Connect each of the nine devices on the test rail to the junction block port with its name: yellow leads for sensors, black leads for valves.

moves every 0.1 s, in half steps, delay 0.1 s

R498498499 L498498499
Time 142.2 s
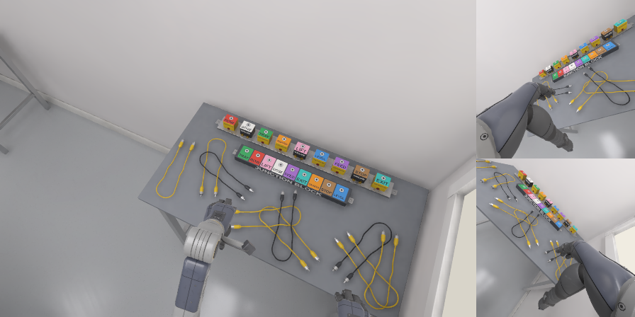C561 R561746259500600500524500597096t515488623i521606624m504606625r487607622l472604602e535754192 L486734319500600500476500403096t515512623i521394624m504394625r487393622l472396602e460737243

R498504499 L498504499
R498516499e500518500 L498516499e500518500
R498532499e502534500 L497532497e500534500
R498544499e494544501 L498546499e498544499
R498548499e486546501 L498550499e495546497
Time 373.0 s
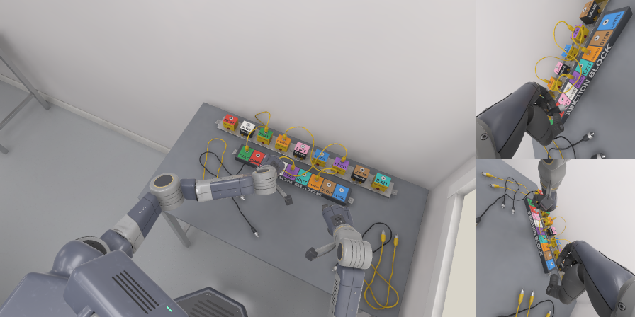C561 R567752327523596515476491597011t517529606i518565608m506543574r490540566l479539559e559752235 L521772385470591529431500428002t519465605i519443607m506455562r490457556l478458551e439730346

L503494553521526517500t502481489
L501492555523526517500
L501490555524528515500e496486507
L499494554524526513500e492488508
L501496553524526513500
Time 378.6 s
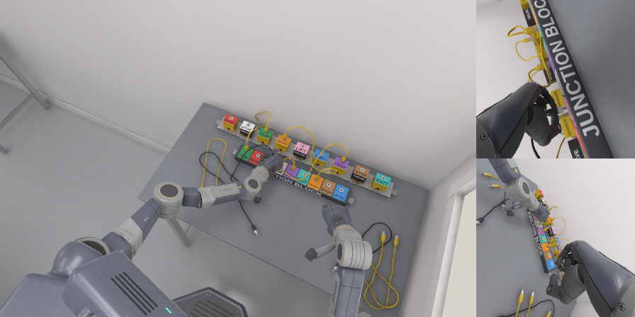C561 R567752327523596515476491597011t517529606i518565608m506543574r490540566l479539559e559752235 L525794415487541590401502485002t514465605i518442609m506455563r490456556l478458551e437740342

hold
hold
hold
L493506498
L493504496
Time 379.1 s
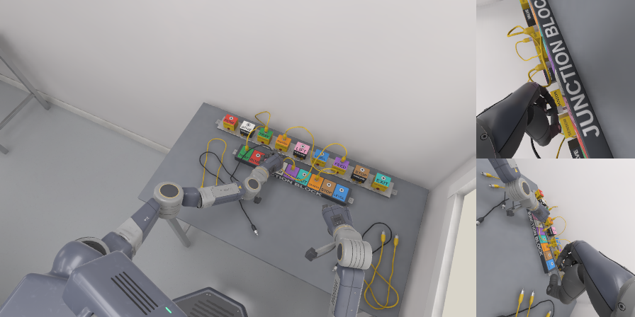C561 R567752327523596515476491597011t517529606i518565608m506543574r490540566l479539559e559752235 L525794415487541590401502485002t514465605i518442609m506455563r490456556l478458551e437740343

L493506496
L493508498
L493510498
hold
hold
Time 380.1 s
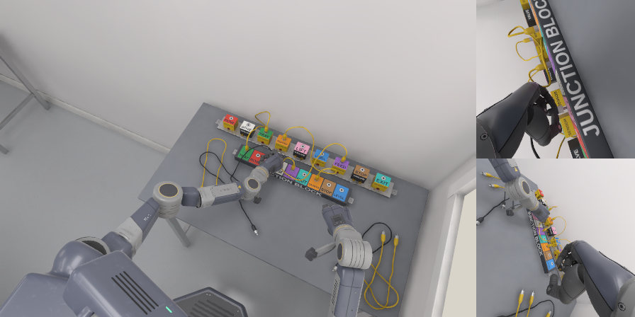C561 R567752327523596514476491597011t517529606i518565608m506543574r490540566l479539559e559752235 L524793415487542590401502485002t516465605i518442609m506455563r490456556l478458551e436740343

L497486497t503488495i503514492
L497492497t503493497i502509495
hold
hold
Lt502492497
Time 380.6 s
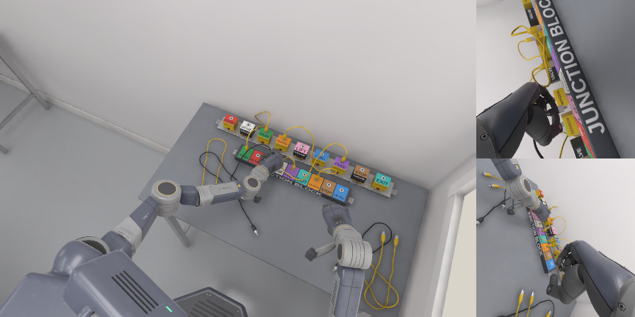C561 R567752327523596515476491597011t517529606i518565608m506543574r490540566l479539559e559752235 L524792414487542590401502485002t517465605i519442609m506455563r490456556l478458551e436739344

hold
L496498499
L493500498500500494500
L491504496501500489500
L491510496502500491500
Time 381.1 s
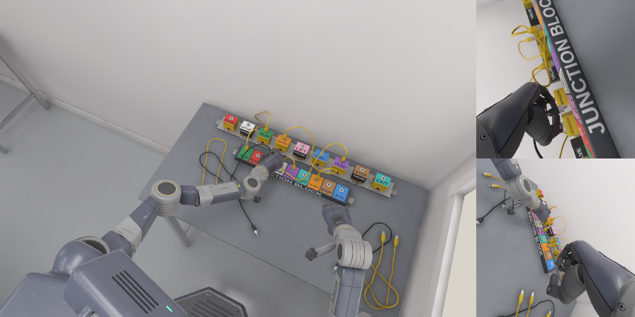C561 R567752327523596515476491597011t517529606i518565608m506543574r490540566l479539559e559752235 L524792414488542590401505485003t517466606i519442609m506455563r490456556l478458551e434740344

L493516498500500494500
L496512499
L495508497
L495508497t502490496i502511494
L496506499500500500500t502489495i502513493
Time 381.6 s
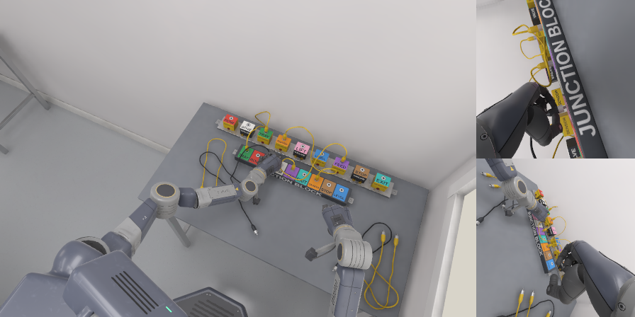C561 R567752327523596515477491597011t517529606i518565608m506543574r490540566l479539559e559752235 L523794414490542590402509485002t516465605i519442609m506455563r490456556l478458551e434742343

Lt503487495i502514492
Lt503486493i502516490
Lt503484492i503517489
Li502518489
hold
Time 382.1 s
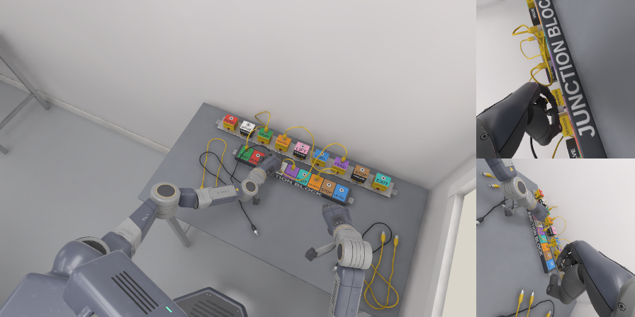C561 R567752327523596515477491597011t517529606i518565608m506543574r490540566l479539559e559752235 L524794414490542590402509485001t516465605i520442609m506455563r490456556l478458551e434742343

hold
L493508498t504482490i503520486r500501500
L493514498t505477486i505524482
L493522498t506476485i505525481
L494526500
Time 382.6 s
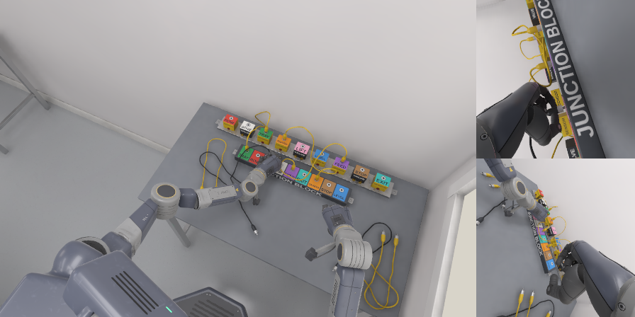C561 R567752327523596515476491597011t517529606i518565608m506543574r490540566l479539559e559752235 L523795414490541591402509485001t514464605i518441609m506455563r490457556l478458551e435742342

L493528498
L491524498
hold
L491524498
hold
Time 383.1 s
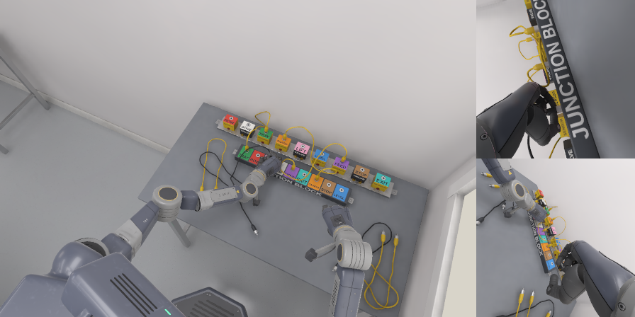C561 R567752326523596515476491597011t517529606i518565608m506543574r490540566l479539559e559752235 L523797414490541591402510485000t513463604i518441609m506455563r490457556l478458551e436743341

hold
L493516498
L493506498
L496500499
L495494497
L495494497
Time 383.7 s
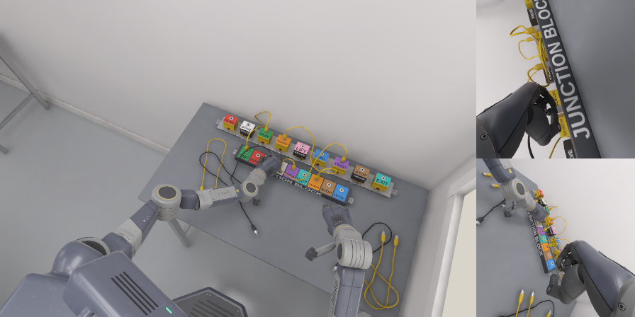C561 R567752327523596514476491597011t517529606i518565608m506543574r490540566l479539559e559752235 L523796414490542590402509485000t515464605i518441609m506455563r490457556l478458551e434743342

L496494499
Lt505478487i505524483
Lt504482490i504521487r499499499
Lt505480488i505522484
Lt505478486i505524482
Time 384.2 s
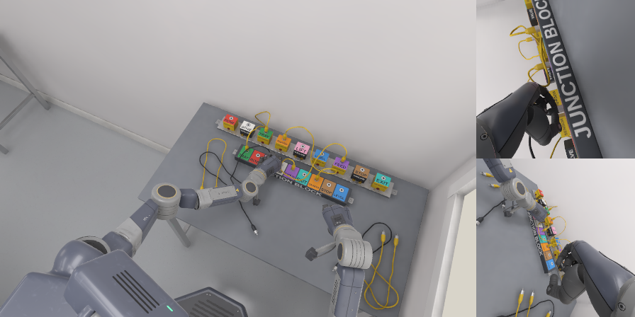C561 R567752327523596515477491597011t517529606i518565608m506543574r490540566l479539559e559752235 L524796414490542590401509485001t516464605i518441609m506455563r490456555l478458551e434743342

Lt505477485i505525481r500500501
Lt504483490i504519487m500501503r500502502l500501501
Lt503496499i501505495m500502507r501504504l501502505
Lt502506502i499495498m500501507r500501506l501503506
Lt502508503i499493499m500500506r500501505l501502506
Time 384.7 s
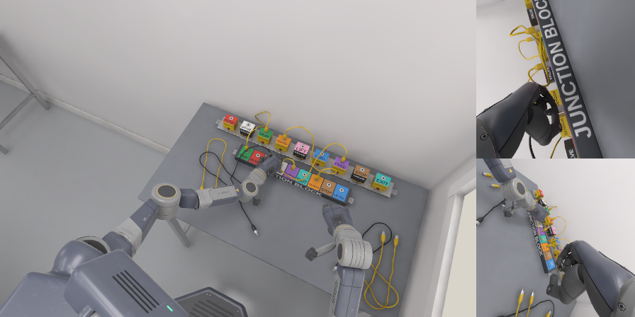C561 R567752327523596515476491597011t517529606i518565608m506543574r490540566l479539559e559752235 L523796414490541590402508485003t517465606i518439608m506457569r490459560l478460555e434742342

Lt501508502i499494499m500500506
Lt500503500i499496500m500500502r500500502
Lm500500503r500500502l501500502
L498500499r500500502
L497496497m499500503r500500502
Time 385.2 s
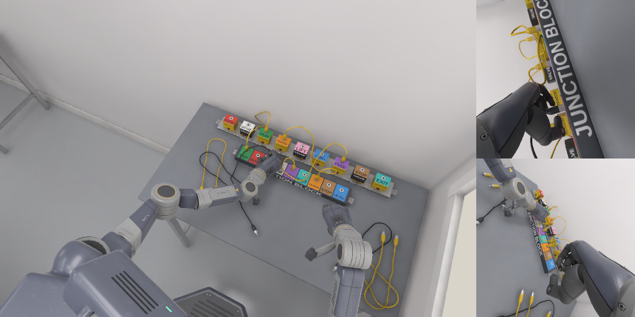C561 R567752327523596515476491597011t517529606i518565608m506543574r490540566l479539559e559752235 L523795414490542590401509485012t518472607i517433607m507457573r490459564l479462560e434742342

L497492495
L499478486e492490510
L500464475i500501501m500499500e487486514
L501452463m500500499e483488515
L504442451i500502500e483486515
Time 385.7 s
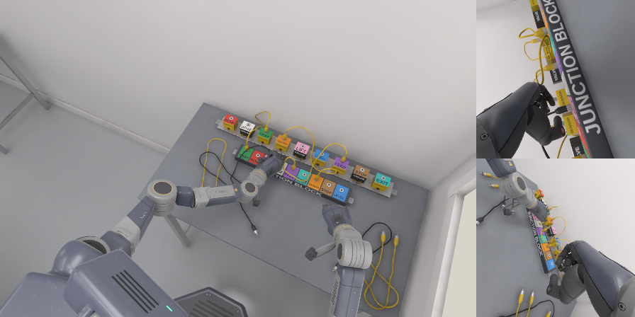C561 R567752327523596515476491597011t517529606i518565608m506543574r490540566l479539559e559752235 L524788409490542590401509485012t518472607i517434608m506457575r490459565l479461560e430740345

L504434443e485484514
L503430437e491482513
L501432440494498500500
L497444445487498497500
L490466453477498498500
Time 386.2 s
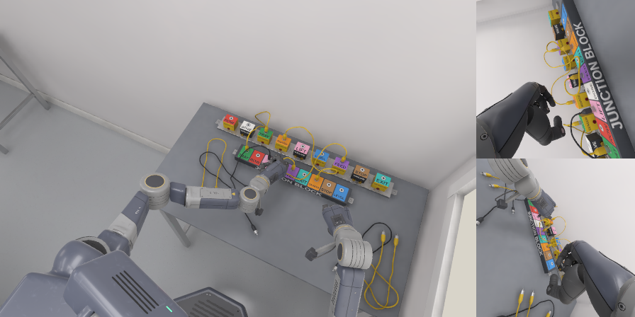C561 R567752327523596515476491597011t517529606i518565608m506543574r490540566l479539559e559752235 L525771393490546588402509484011t518472607i517435608m506457574r490459566l479461560e426736349

L484486461468496496500
L482496468464496495500
L480498468464496495500
L480498468463496493500e483496506
L480500468461496493500
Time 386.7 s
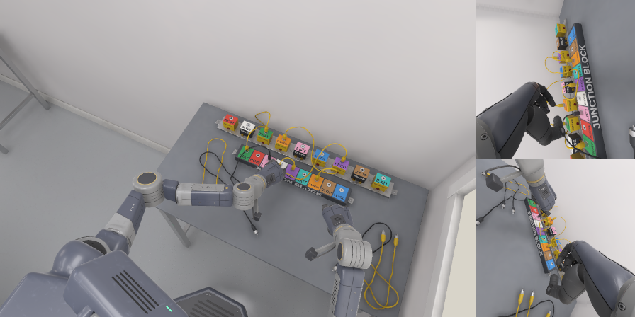C561 R567752327523596515476491597011t517529606i518565608m506543574r490540566l479539559e559752235 L520771382490573568403507479011t518472607i517435608m506457574r490459566l479461560e421735351

L480500468461494493500
L480500468463494493500
L480500468463496493500
L480502468463496491500
L478502470463494491500
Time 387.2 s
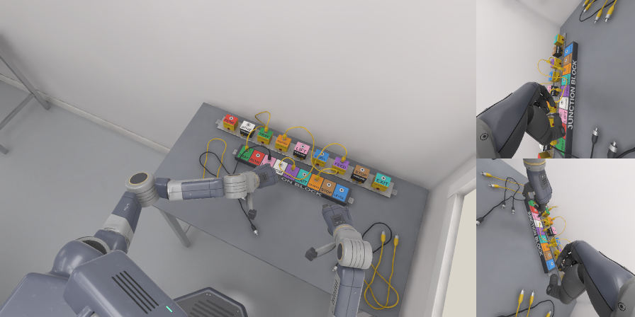C561 R567752327523596515476491597011t517529606i518565608m506543574r490540566l479539559e559752235 L515772372494593537404505472011t518472607i517435608m506457574r490459566l479461560e416738351

L478502470465494490500
L478502468465494490500e476516494
L478502470462494489500e476516494
L480504470462496489500
L480506468464496488500
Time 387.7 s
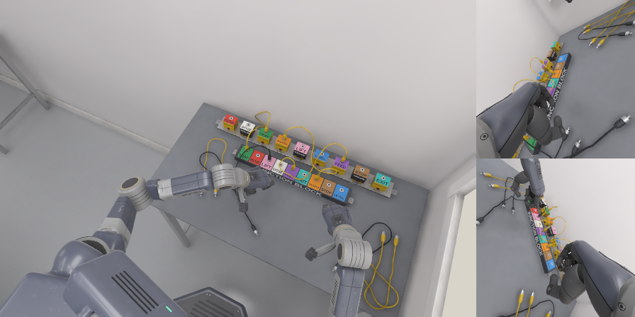C561 R567752327523596515476491597011t517529606i518565608m506543574r490540566l479539559e559752235 L510773363503600502406503466011t518472607i517435608m506457574r490459566l479461560e409744348

L478516468464494488500
L478530468464494488500
L478554468466494486500
L480574470466494486500
L480582470466494488500
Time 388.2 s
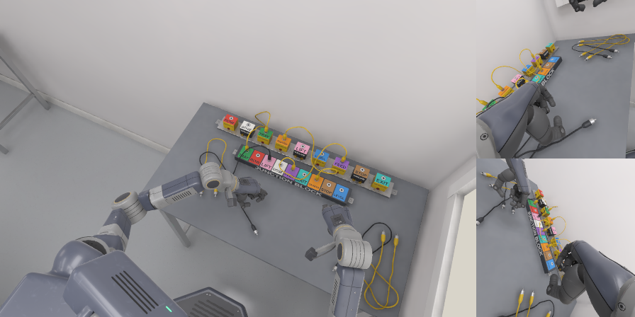C561 R567752327523596515476491597011t517529606i518565608m506543574r490540566l479539559e559752235 L505785353515594469409502460011t518472607i517435608m506457574r490459566l479461560e401758338

L481576474470494489500e479544450
L487550481482496492500
L493524489491498496500
hold
L498502499
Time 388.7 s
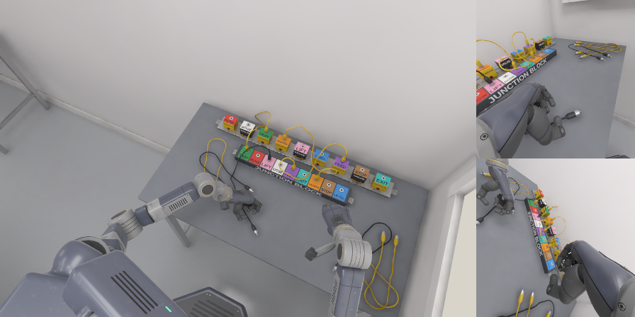C561 R567752327523596515476491597011t517529606i518565608m506543574r490540566l479539559e559752235 L503797348522586455410500457011t518472607i517435608m506457574r490459566l479461560e397765329

hold
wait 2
L501506489
L505514480
L512528464
L518538456
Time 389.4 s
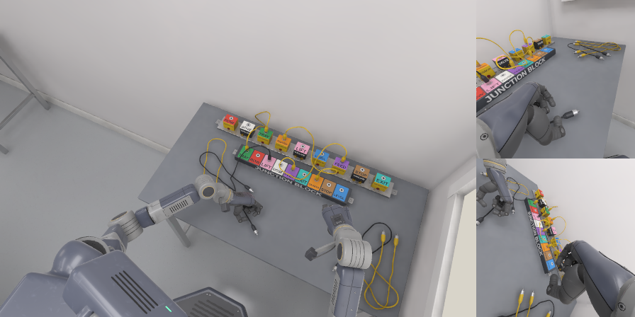C561 R567752327523596514476491597011t517529606i518565608m506543574r490540566l479539559e559752235 L504799346522586455410500457011t518472607i517435608m506457574r490459566l479461560e398767327

L514542466
L506538482
L500528492
L497518497
hold
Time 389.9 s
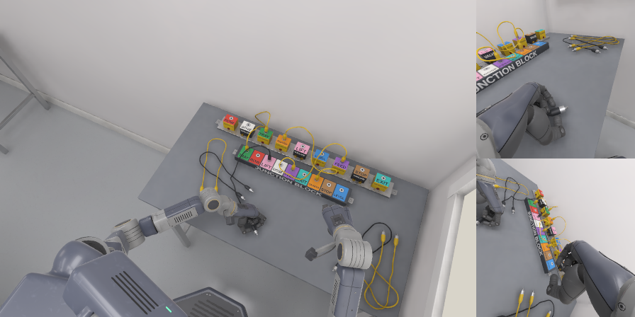C561 R567752327523596515476491597011t517529606i518565608m506543574r490540566l479539559e559752235 L507809339522586455410500457011t518472607i517435608m506457574r490459566l479461560e399770323

hold
L498502499
Lt499499500m501499501
hold
Lt499496500i500504500
